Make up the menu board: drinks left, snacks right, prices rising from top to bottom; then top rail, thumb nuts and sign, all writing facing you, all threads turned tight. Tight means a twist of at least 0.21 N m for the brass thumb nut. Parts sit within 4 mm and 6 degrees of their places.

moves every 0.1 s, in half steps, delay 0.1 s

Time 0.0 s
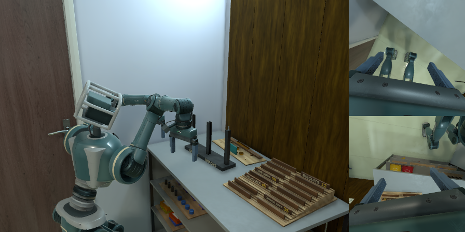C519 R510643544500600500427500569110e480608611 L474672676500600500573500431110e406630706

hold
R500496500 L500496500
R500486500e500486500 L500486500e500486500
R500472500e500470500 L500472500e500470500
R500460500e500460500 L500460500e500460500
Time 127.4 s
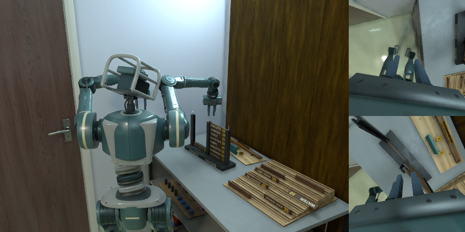C519 R564653704502598518599500489021e493593667 L452639694500600500600500501036e382595667

R578502382500580500500
R576502384498580498500
R576502384498580498500
R576500382498580500500
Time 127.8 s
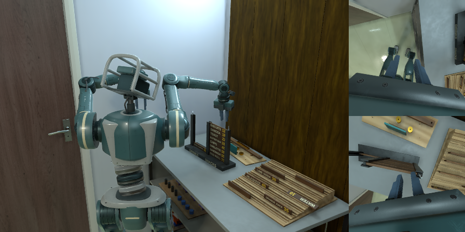C519 R578654681511598515580500440021e496592667 L452639694500600500600500501036e382595667

R576502382498580500500
R576512382498582500500
R571524387498584500500
R563554397498586498500e580536512
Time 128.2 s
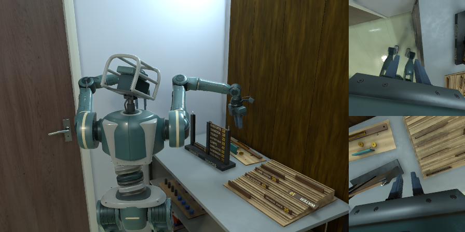C519 R595655655516599505529500404021e510594669 L452639694500600500600500501036e382595667

R551582412500586498500
R542602426500582498500
R536614435500580500500
R532616438500578500500
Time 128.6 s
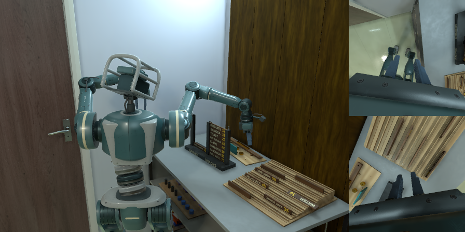C519 R606678634515599493458500409021e532609673 L452639694500600500600500501036e382595667

R530616439498578500500
R526612448500568498500
R522606459500554498500
R513584475500534500500
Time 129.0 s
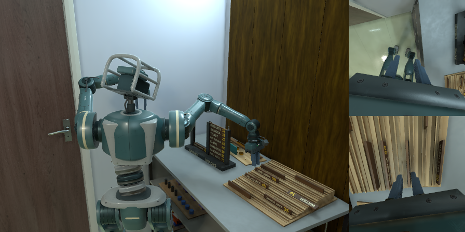C519 R612700624511598486421500438021e544622671 L452639694500600500600500501036e382595667

R504558491500514500500
R500530498
hold
hold
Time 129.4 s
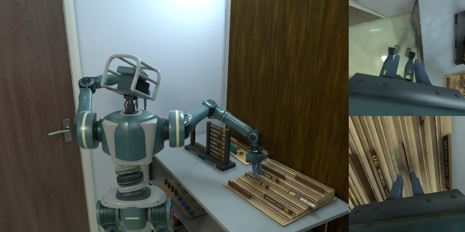C519 R613711621509598485415499447021e550629669 L452639694500600500600500501036e382595667

hold
hold
R500518502500502500500
R501538504500504500500
R500544502
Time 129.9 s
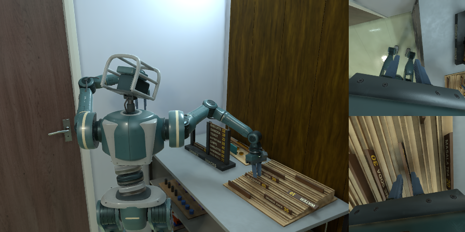C519 R613714622509598485415499448021e550630669 L452639694500600500600500501036e382595667

R498536500500500500479
R500518500
R500506500
hold
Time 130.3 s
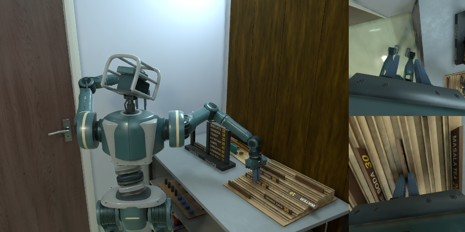C519 R613720622509598485414499448007e551634668 L452639694500600500600500501036e382595667

R500498500
R500478500
R500452500
R498428502
